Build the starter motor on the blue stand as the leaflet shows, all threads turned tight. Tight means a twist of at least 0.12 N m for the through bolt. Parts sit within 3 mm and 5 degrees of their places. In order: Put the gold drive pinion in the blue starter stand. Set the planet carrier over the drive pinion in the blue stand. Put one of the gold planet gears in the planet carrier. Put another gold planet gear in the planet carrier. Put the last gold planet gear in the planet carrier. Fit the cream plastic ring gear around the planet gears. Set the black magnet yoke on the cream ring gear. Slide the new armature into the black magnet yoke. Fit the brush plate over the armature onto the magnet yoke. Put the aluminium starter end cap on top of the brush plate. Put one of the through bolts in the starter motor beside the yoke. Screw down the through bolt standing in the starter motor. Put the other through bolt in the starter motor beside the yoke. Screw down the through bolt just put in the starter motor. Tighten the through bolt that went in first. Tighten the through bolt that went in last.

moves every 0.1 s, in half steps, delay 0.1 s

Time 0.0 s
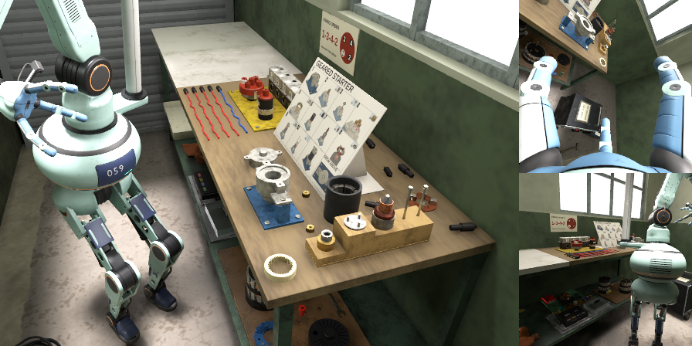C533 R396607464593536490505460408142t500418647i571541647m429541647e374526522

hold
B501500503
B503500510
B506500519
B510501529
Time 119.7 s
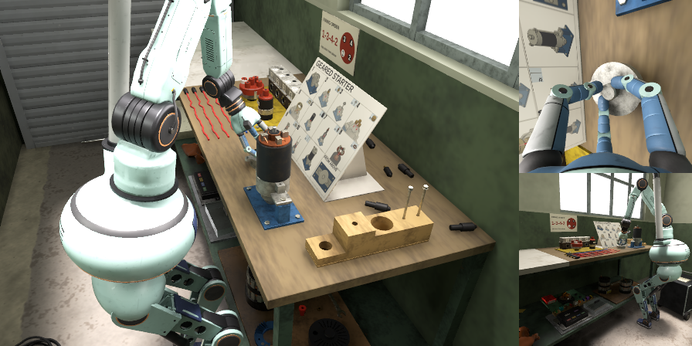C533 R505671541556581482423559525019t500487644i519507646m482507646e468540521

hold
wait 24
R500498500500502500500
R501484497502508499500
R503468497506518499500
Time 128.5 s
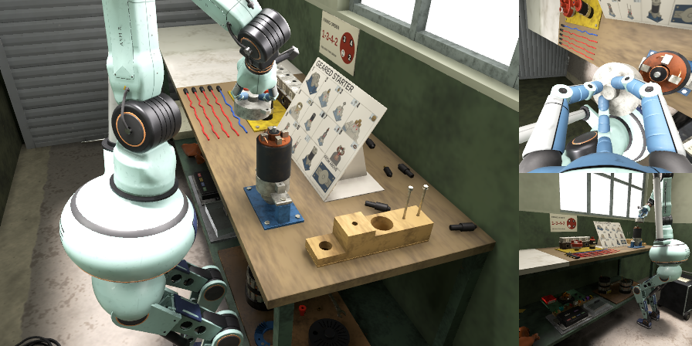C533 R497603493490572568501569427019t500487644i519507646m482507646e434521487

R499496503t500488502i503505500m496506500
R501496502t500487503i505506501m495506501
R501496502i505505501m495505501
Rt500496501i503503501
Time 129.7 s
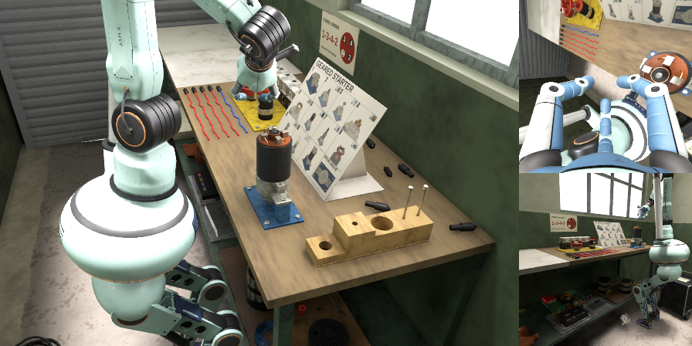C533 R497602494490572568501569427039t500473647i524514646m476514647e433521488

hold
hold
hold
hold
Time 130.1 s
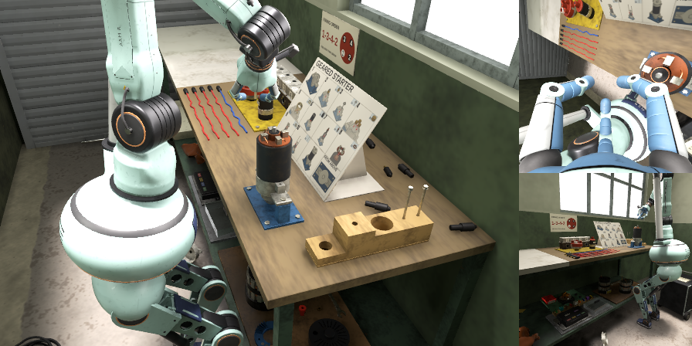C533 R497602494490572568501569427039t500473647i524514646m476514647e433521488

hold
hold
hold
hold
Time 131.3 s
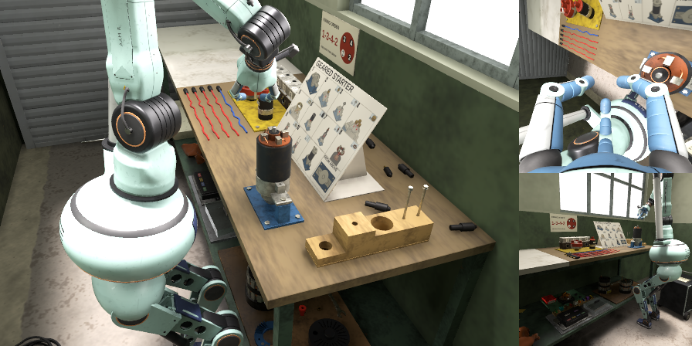C533 R497602494490572568501569427039t500473647i524514646m476514647e433521488

hold
hold
hold
hold
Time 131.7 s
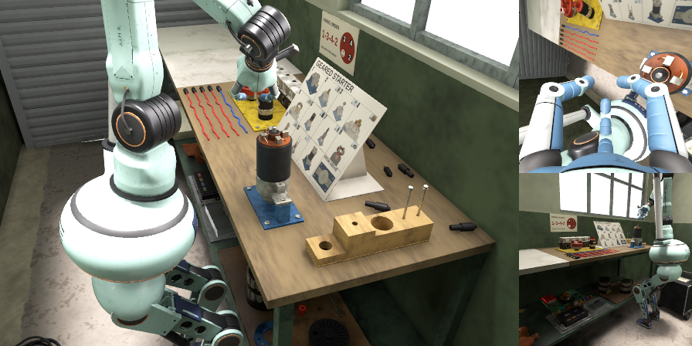C533 R497602494490572568501569427039t500473647i524514646m476514647e433521488

hold
hold
hold
hold
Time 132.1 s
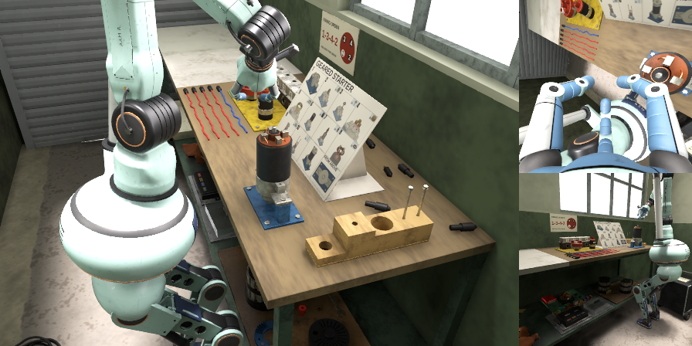C533 R497602494490572568501569427039t500473647i524514646m476514647e433521488

hold
hold
hold
hold
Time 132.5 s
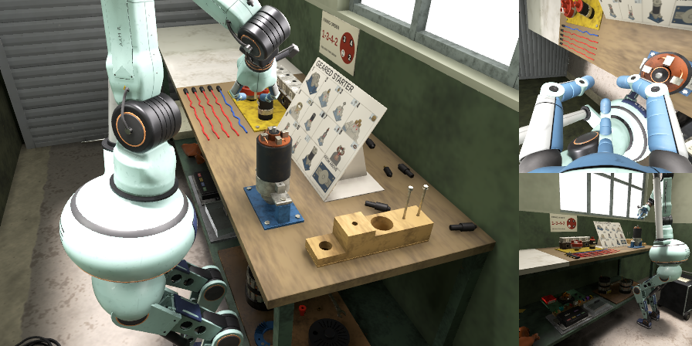C533 R497602494490572568501569427039t500473647i524514646m476514647e433521488

hold
R498502512500490496500
R495504524500478489500
R490506537501464482500
R486508543503452477500
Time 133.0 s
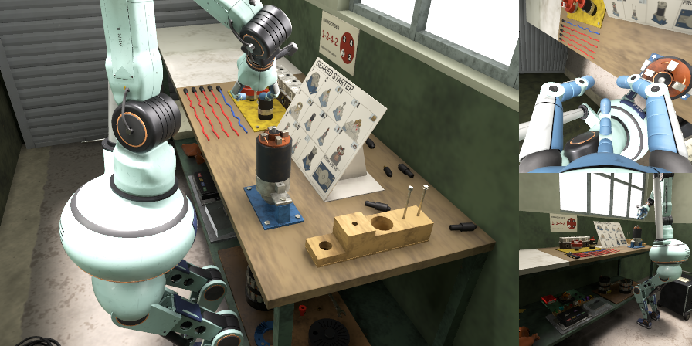C533 R496603497488573567509568428039t500473647i524514646m476514647e432521487

R485510546505446472500
R485510546508444468500
R482510545510442467500
R482510540510442467500
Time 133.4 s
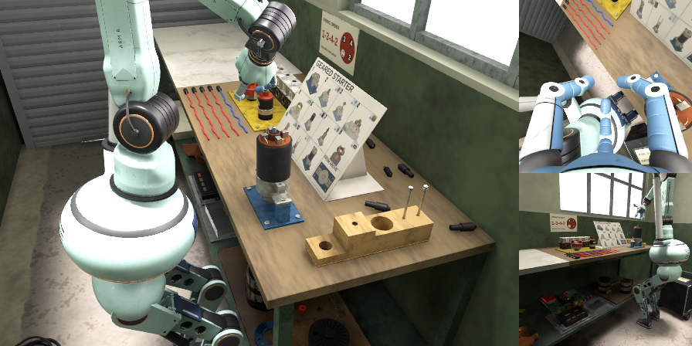C533 R493605506477574563550564442039t500473647i524514646m476514647e431521482

R482512540510442467500
R482512538513442468500
R481512537513444470500
R481510537513442470500
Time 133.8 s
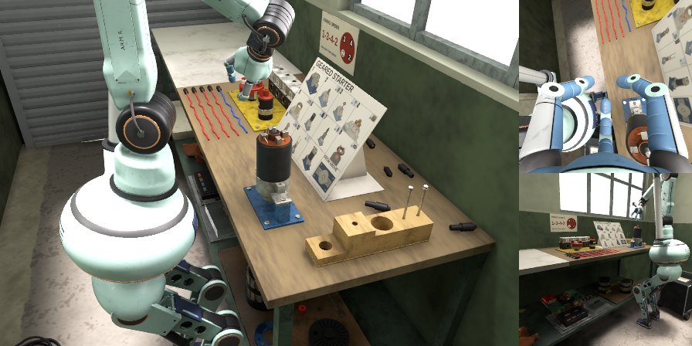C533 R488608515469576557583551477039t500473647i524514646m476514647e431520478

R480510535515442470500
R480510535517442469500
R477510534518444471500
R477510534518442471500
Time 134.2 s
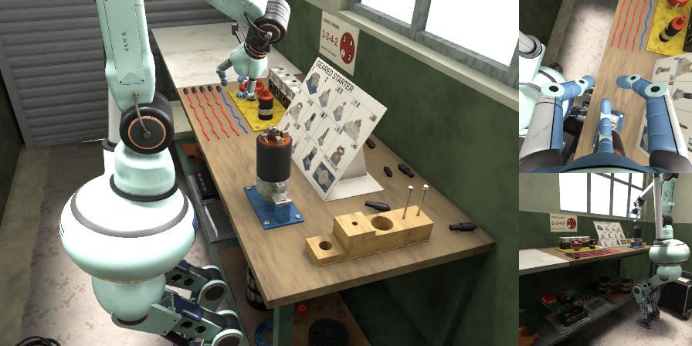C533 R484610522464578551593533515039t500473647i524514646m476514647e432520474

R476510534519442472500
R474510535519442474500
R471510534519442474500
R470510532520442476500
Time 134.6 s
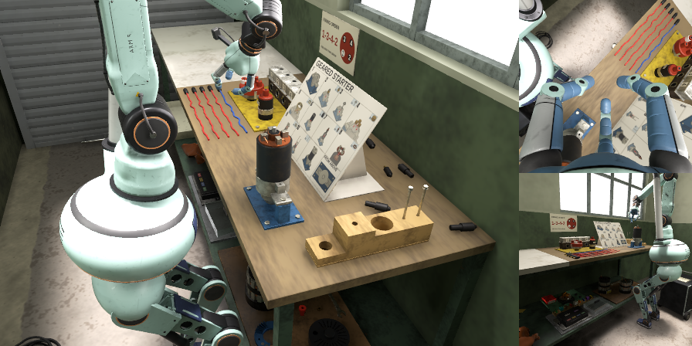C533 R478612530459580544578505562039t500473647i524514646m476514647e435520471

R466510532521440478500
R461512532521440478500
R456512530522442480500
R449512528523440482500
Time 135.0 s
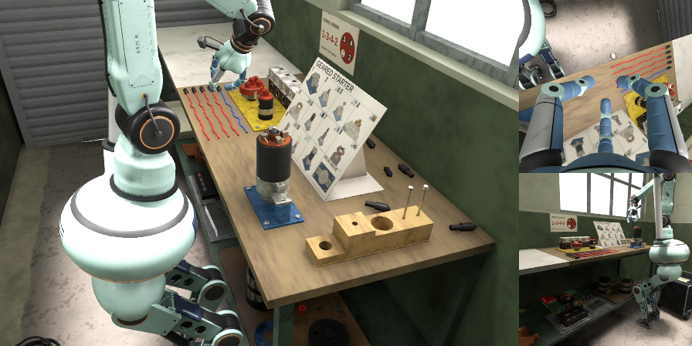C533 R471615537456582537542482589039t500473647i524514646m476514647e438520469

R440512523522440484500
R435514521519444488500
R435516526511464495500
R441516530504486500500
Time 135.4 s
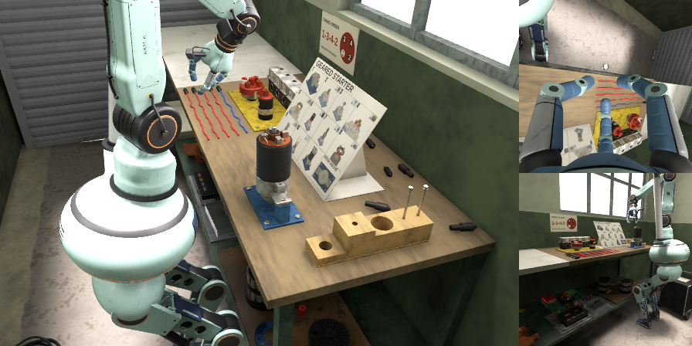C533 R458618542451582528496465594039t500473647i524514646m476514647e442520467

R456512523
R471508514
R486504508
R493502503
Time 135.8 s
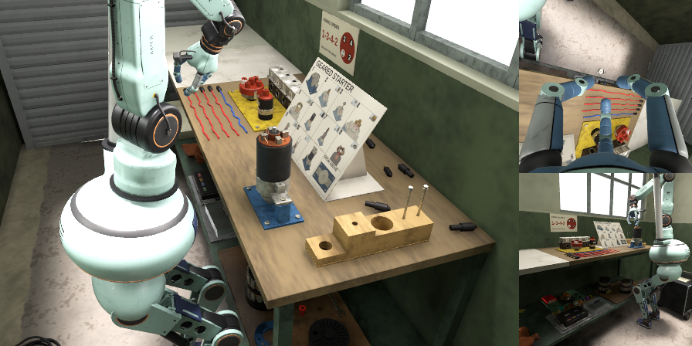C533 R448621547450582527489464592039t500473647i524514646m476514647e445521468

R496502502500500500500
R500500500
hold
hold
hold
